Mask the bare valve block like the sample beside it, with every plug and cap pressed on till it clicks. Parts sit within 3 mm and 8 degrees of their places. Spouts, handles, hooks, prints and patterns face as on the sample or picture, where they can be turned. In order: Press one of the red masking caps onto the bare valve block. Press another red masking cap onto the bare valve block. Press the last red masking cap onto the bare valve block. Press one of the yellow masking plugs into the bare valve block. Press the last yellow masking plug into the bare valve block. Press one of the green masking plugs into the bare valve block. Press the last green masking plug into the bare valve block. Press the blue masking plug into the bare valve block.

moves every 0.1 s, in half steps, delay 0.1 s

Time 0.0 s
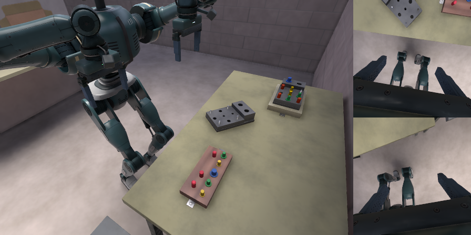C539 R442581376500600500439500421110e372538349 L503570428500600500439500421110e527531498

hold
B501499500
B502496501
B504492502
B507487502
B509483503
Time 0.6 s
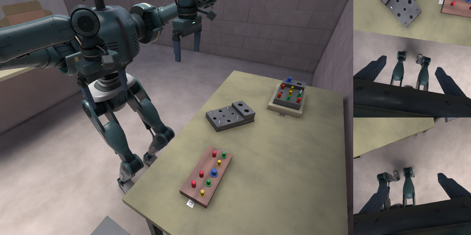C539 R442581373500600500440500420110e372538345 L503570426500600500439500421110e526531494

B511479504
B513476505
B514473505
B516471505
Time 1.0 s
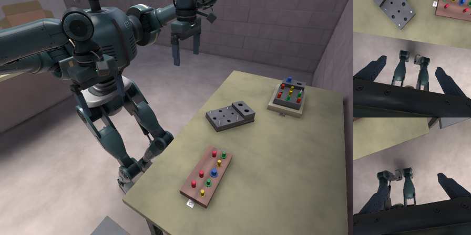C539 R441581363500600500441500420110e372538333 L502570416500600500440500420110e524531484

B517469506
B518466507
B519464507
B520463507
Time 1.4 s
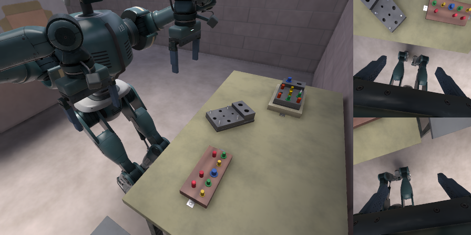C539 R441581347500600500442500418110e372538315 L500570402500600500441500419110e521531470

B520463507
B520463507
B520464507
B519464507
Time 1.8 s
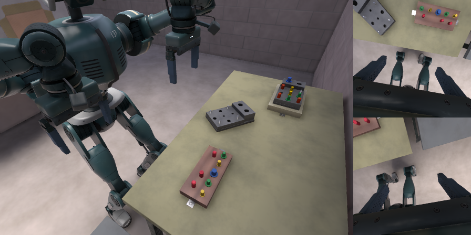C539 R441581329500600500444500417110e373538296 L499570385500600500443500418110e518531454

B518465506
B518467506
B517469506
B515472505
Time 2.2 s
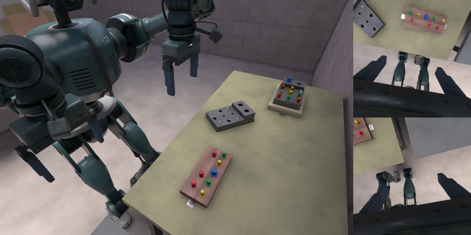C539 R441581313500600500446500416110e374538279 L498570370500600500445500417110e516531439

B513475505
B512478504
B510482504
B508486503
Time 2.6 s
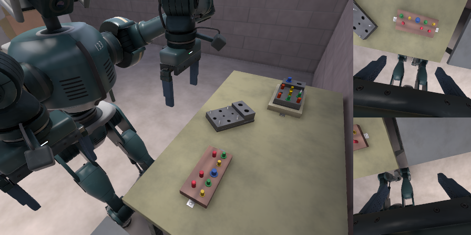C539 R441581301500600500447500415110e375538267 L498570359500600500446500416110e515531429

B506489502
B503493501
hold
hold
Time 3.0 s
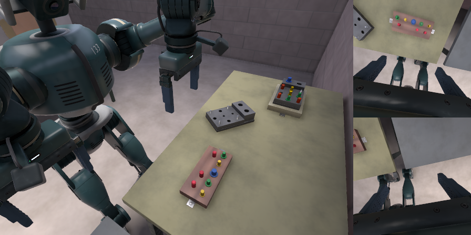C539 R441582296500600500447500415110e375538263 L498570354500600500446500416110e514531426

hold
hold
hold
L507514503500498500460
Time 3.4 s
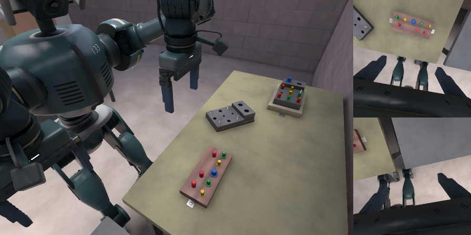C539 R441581297500600500447500415110e375538263 L497570355500600500446500416110e514531426

L519530507500496500460
L535558511500494500460
L547582515500492500460
L552594519500490500460
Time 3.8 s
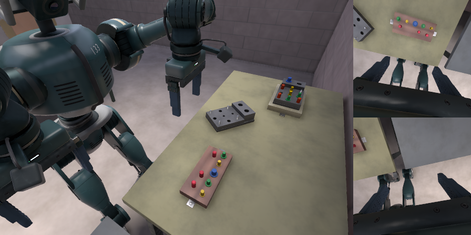C539 R441581297500600500447500415110e375538263 L503579356500600500449500414087e517538430

L555594519500490500460
L554592517500490500460e509540525
L554596517500490500464
L554596517502490499500
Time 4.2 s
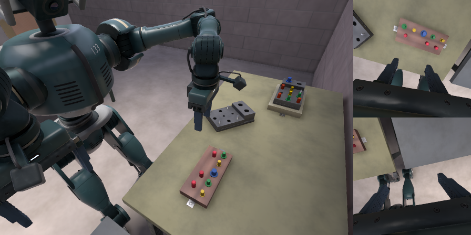C539 R441581297500600500447500415110e375537263 L515600360500600500456500410051e519548436

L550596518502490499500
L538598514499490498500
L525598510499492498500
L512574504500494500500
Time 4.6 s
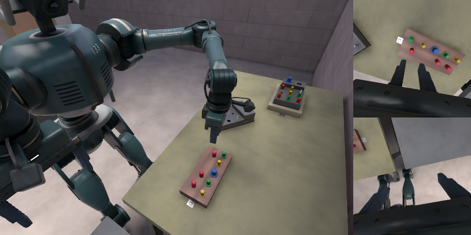C539 R441581297500600500447500415110e375538263 L525622363500600500463500407028e520558437

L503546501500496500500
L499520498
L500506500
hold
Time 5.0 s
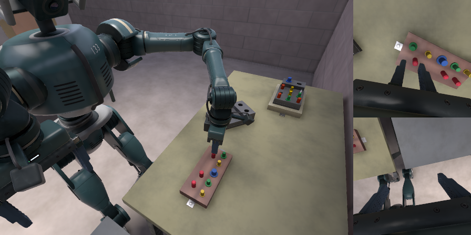C539 R441581297500600500447500415110e375538263 L525631363500600500466500406028e520561437

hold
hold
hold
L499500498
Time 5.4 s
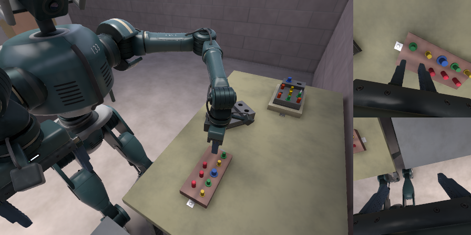C539 R441581297500600500447500415110e375538263 L526631363500600500466500406028e520561437

L491500489
L481500479
L467498464
L459498451e498494453
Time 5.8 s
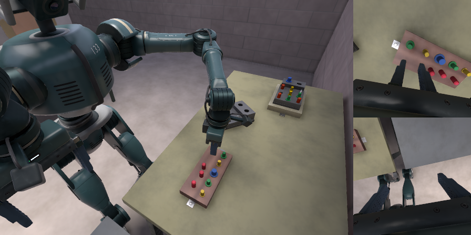C539 R441581297500600500447500415110e375537263 L523631360500600500466500406028e520562432

L464500459
L477498472
L489498486
hold
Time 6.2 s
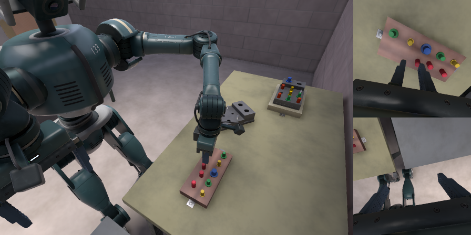C539 R441581297500600500447500415110e375538263 L516630352500600500466500406028e519561426

hold
hold
L500500500500494500500
L500500500500486500500
L499500498500478500500
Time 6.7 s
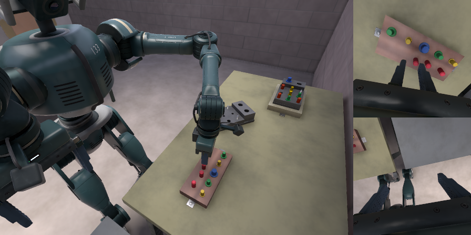C539 R441581297500600500447500415110e375538263 L516630352500600500469500405028e519561426

L498500497500470500500
L498500497500466500500
L498500497499468498500
L498500497499468498500
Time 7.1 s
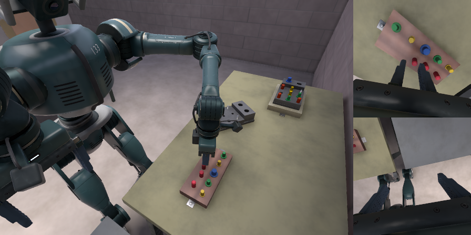C539 R441581297500600500447500415110e375538263 L515630352500600500488500401028e519561425

L498500497500466500500
L499500498500466500500
L497502499500468500500
L496500498500468500500
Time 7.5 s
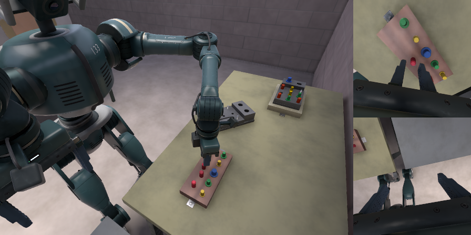C539 R441581297500600500447500415110e375538263 L515630351500600500514500401028e519561425

L498500497500468500500
L498500497500466500500
L498500497500468500500
L499500498500476500500
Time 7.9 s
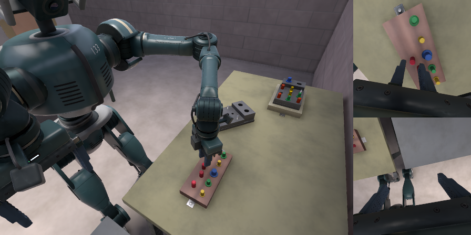C539 R441581297500600500447500415110e375538263 L514630350500600500538500408028e519562424

L499500498500484500500
hold
hold
hold
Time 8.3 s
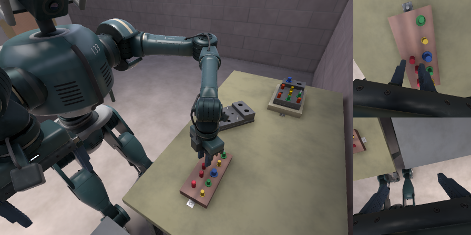C539 R441581297500600500447500415110e375538263 L514630350500600500550500414028e519562424

L500510500
L500520500
L500526500
L500528500
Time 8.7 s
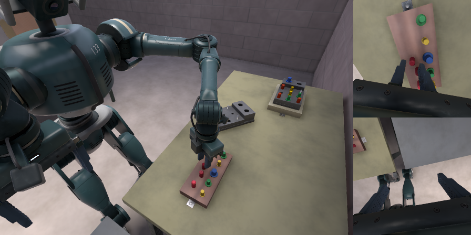C539 R441581297500600500447500415110e375538263 L514633350500600500550500413028e519563423

L500524500
L500516500
L500508500
hold
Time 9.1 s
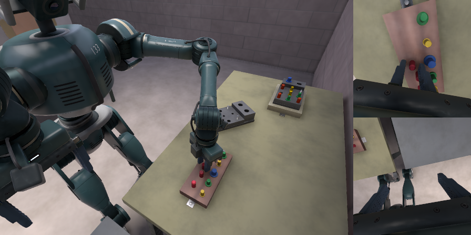C539 R441581297500600500447500415110e375538263 L514638350500600500550500413028e519566423

hold
L502500499500500500472
hold
L500500500
hold
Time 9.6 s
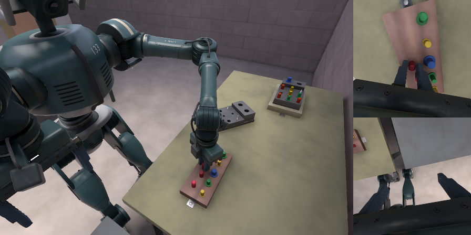C539 R441581297500600500447500415110e375538263 L514638350500600500550500413014e519566423

hold
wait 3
L500488500
L500472500
L502448503500504500500e503466508
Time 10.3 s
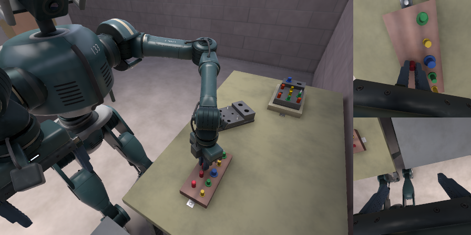C539 R441581297500600500447500415110e375538263 L514636350500600500550500413013e519564423

L505430511500508500500
L513436535500520500500
L524458559501530502500
L531480573501534502500
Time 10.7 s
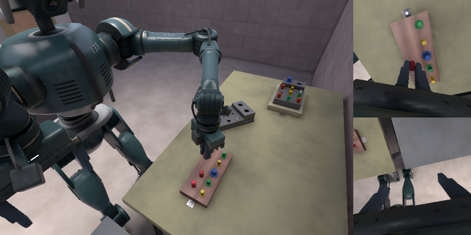C539 R441582297500600500447500415110e375537263 L516623355500600500540500408013e520557432

L532494579500534500500
L530500580500534500500
L530502580501534502500
L532502579503534501500
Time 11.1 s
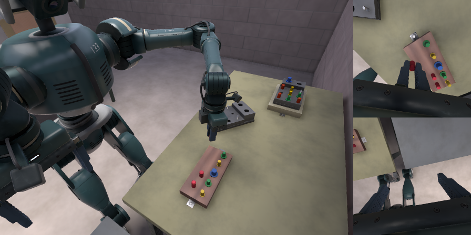C539 R441581297500600500447500415110e375537263 L523622373500600499515499401013e519557449

L531500582502534499500
L533500581500534500500
L534500583500536500500
L529504579501534502500
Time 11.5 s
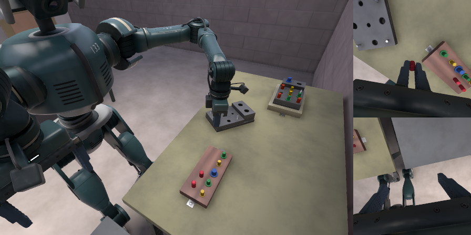C539 R441581297500600500447500415110e375537263 L530622390500600499488499401013e514558465

L529508574503532501500
L521514551502524499500
L509518525500514500500
L503512508500508500500
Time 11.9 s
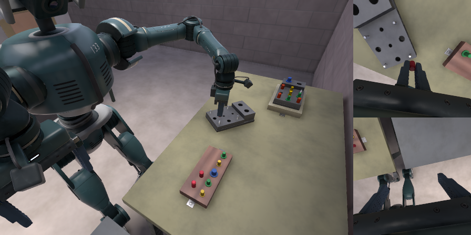C539 R441581297500600500447500415110e375537263 L536624404500600500468500405013e509559474

L501504502
hold
hold
L502508499
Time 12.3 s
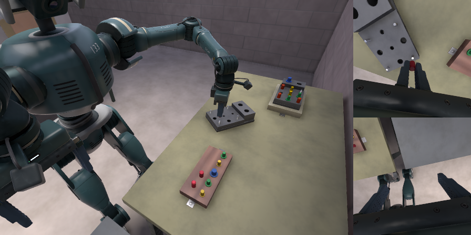C539 R441581297500600500447500415110e375537263 L536625404500600500466500406013e509559474

L501516497
L501520497
L502520499
L500518500
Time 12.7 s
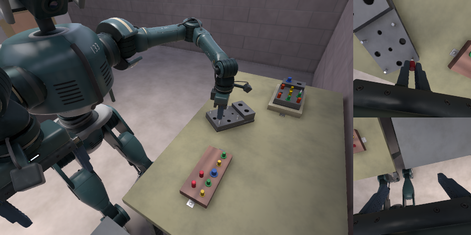C539 R441581297500600500447500415110e375537263 L536629404500600500466500406013e510560473

L500518500
L500518500
L500518500
L500518500
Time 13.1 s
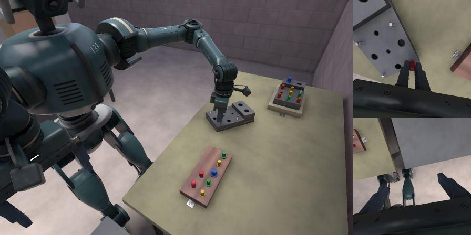C539 R441581297500600500447500415110e375537263 L536633404500600500466500406013e510562472

L500518500e504496495
L498520501e502498496
L499520503
L498528504
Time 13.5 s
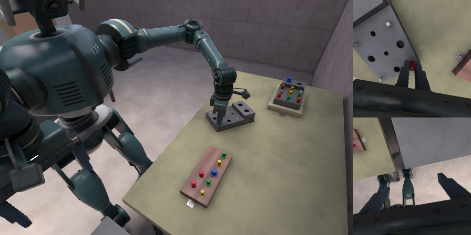C539 R441581297500600500447500415110e375538263 L536636404501600500466500406013e510561472

L498534504
L498536504
hold
hold
L498524504
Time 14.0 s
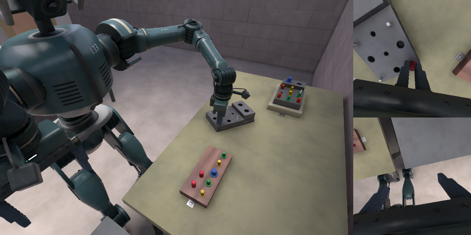C539 R441581297500600500447500415110e375538263 L536636404501600499466500406013e510562472

L497512502
L498504501
L498496501
L497494499
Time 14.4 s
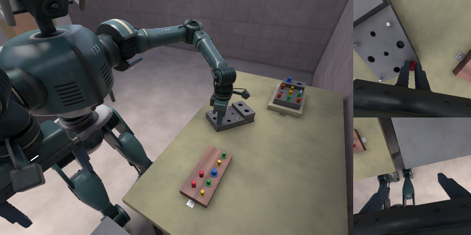C539 R441582297500600500447500415110e375538263 L536636404501600499466500406013e510562472

hold
hold
hold
L498496501501500502513
hold
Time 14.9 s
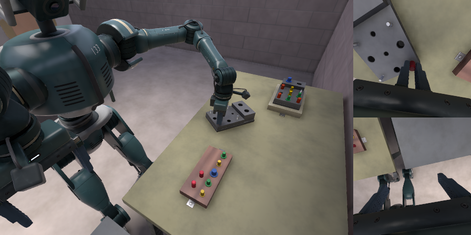C539 R441581297500600500447500415110e375538263 L536636404501600499466500406013e510562472

L500500500
L502500499
L500488500
L498468497
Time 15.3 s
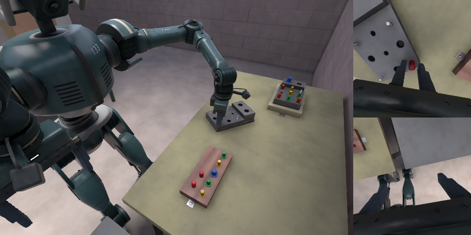C539 R441581297500600500447500415110e375538263 L536635404500600500466500406026e510561472

L492448477
L481438453500500500503
L471460426
L464488407e532492424
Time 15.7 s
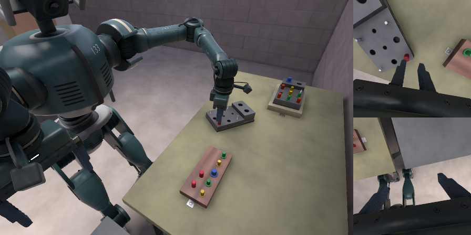C539 R441581297500600500447500415110e375538263 L533624397500600500466500406029e513558466

L461502399e531496416
L461506399e525498410
L459506400e520500409
L460502397
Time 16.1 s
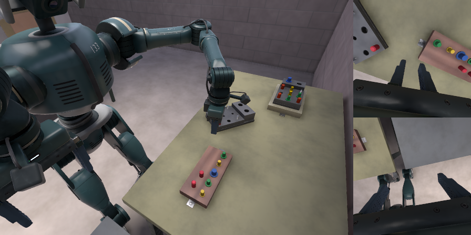C539 R441582297500600500447500415110e375537263 L525624375500600500466500406029e519558446

L459502400
L460506402
L460512402
L465518413
